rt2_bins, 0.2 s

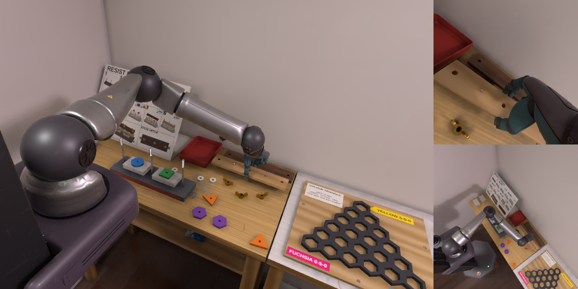R 613 -219 44, 1 0 -100, 100 0 1, 50, tips 16 15 124, 23 80 126, 6 80 125, -10 42 56, -22 42 51. Base. Camera -204 -398 700, 77 30 -56, 41 -91 8

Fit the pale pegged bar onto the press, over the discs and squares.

0 124 135 148 128 128 128 161 128 128 128 128 128 128 128 128 128 128 128 128 128 128 128 128 128 128
